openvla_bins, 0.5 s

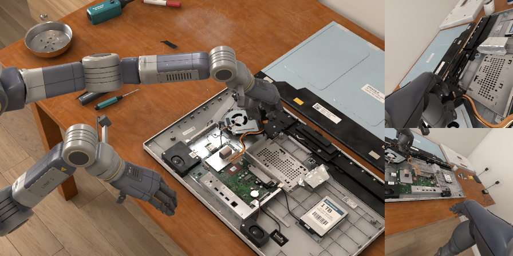R -104 163 1443, 3 66 75, 100 3 -7, 96, tips 15 -12 123, 21 106 124, 4 106 125, -13 107 122, -28 104 102. L 190 -26 1722, 1 66 75, -98 15 -12, 5, tips 18 -32 107, 19 -60 108, 6 -45 62, -11 -42 56, -22 -42 51. Camera 1363, -3 -65 -76

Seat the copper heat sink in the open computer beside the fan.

128 128 128 128 128 128 255 128 128 128 128 128 128 128 128 128 128 128 128 128 128 128 128 134 134 131 130 128 0 128 128 128 128 128 128 128 128 128 128 128 128 128 128 128
